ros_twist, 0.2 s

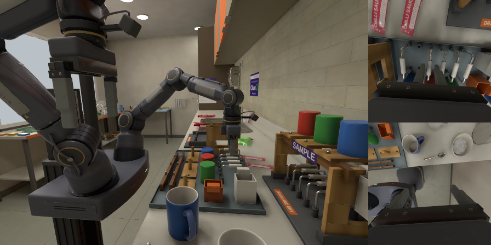R 260 -385 303, 0 0 -100, 0 -100 0, 110. L 565 18 88, 0 0 -100, 0 -100 0, 24. Base. Camera 467 -680 341, -13 98 -18, 99 13 -3

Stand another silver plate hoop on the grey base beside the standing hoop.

right_twist: {linear: {x: 0.000, y: 0.000, z: 0.000}, angular: {x: 0.00, y: 0.00, z: 0.00}}
right_gripper: {position: 0.110}
left_twist: {linear: {x: -0.001, y: 0.000, z: -0.050}, angular: {x: 0.00, y: 0.01, z: -0.04}}
left_gripper: {position: 0.024}
cmd_vel: {linear: {x: 0.000, y: 0.000}, angular: {z: 0.00}}
